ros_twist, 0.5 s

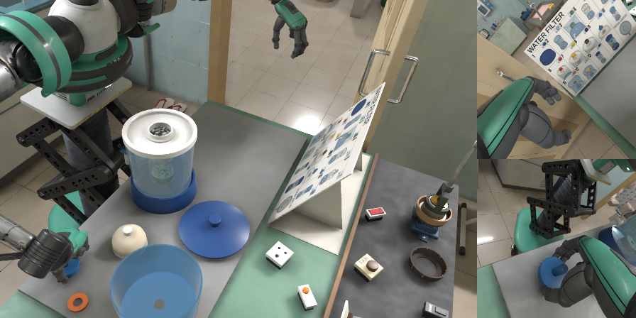R 331 -463 26, 0 -1 -100, -58 81 0, 49, tips 15 15 124, 24 79 125, 6 79 125, -10 40 59, -21 40 54. L 523 318 265, 0 0 -100, -96 27 0, 54, tips 15 -12 124, 24 -81 125, 6 -81 125, -10 -40 66, -21 -39 60. Base. Camera 812 -761 800, -26 70 -67, 90 42 9

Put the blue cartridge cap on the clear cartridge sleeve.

right_twist: {linear: {x: 0.034, y: 0.069, z: 0.126}, angular: {x: 0.00, y: 0.00, z: -0.04}}
right_gripper: {position: 0.035}
right_thumb: {thumb_x: 0.000, thumb_y: 0.000, thumb_z: 0.000}
right_index: {index_x: 0.000, index_y: 0.000, index_z: 0.000}
right_middle: {middle_x: 0.000, middle_y: 0.000, middle_z: 0.000}
right_ring: {ring_x: 0.000, ring_y: 0.003, ring_z: -0.006}
right_little: {little_x: -0.001, little_y: 0.003, little_z: -0.006}
left_twist: {linear: {x: 0.000, y: 0.000, z: 0.000}, angular: {x: 0.00, y: 0.00, z: 0.00}}
left_gripper: {position: 0.053}
left_thumb: {thumb_x: 0.000, thumb_y: 0.000, thumb_z: 0.000}
left_index: {index_x: 0.000, index_y: 0.000, index_z: 0.000}
left_middle: {middle_x: 0.000, middle_y: 0.000, middle_z: 0.000}
left_ring: {ring_x: 0.000, ring_y: 0.000, ring_z: 0.000}
left_little: {little_x: 0.000, little_y: 0.000, little_z: 0.000}
cmd_vel: {linear: {x: 0.000, y: 0.000}, angular: {z: 0.000}}
